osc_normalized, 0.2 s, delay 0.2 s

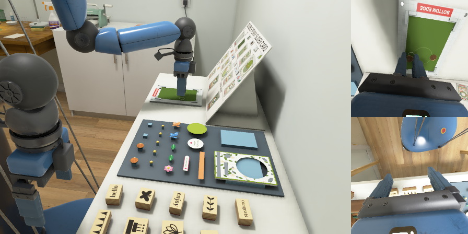R 230 -216 869, -9 0 -100, 0 100 0, 94. L 453 322 843, 0 0 -100, 13 99 0, 19. Base. Camera 461 -508 1226, -3 86 -52, 100 6 4

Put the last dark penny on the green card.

[0.000, 0.000, 0.000, 0.000, 0.000, 0.000, -1.00, -0.053, -0.116, 0.099, 0.003, -0.006, -0.230, 0.72, 0.000, 0.000, 0.000]
